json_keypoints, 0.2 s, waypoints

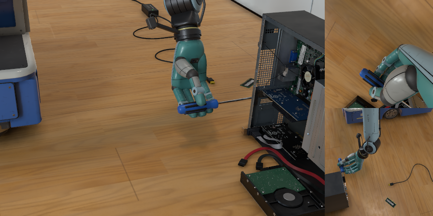R 443 617 90, 93 4 -36, -36 -8 -93, 18, tips 18 38 148, 26 75 149, 4 74 149, -15 71 145, -33 70 130. Camera 1283 236 573, -83 29 -47, 32 95 3
{"arm": {"points": [330.9, 612.0, 132.9, 449.6, 618.3, 107.6, 435.9, 615.3, 71.8], "thumb": [18.5, 38.2, 148.1], "index": [25.8, 75.2, 149.4], "middle": [4.0, 73.7, 149.2], "ring": [-15.0, 71.4, 144.7], "little": [-32.6, 70.2, 129.9]}}

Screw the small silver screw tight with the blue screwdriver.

{"arm": {"points": [342.1, 613.1, 155.5, 448.8, 618.9, 99.7, 436.4, 617.2, 80.5], "thumb": [17.5, 50.2, 144.1], "index": [25.2, 67.0, 147.2], "middle": [4.5, 69.5, 147.4], "ring": [-14.9, 69.9, 144.0]}}
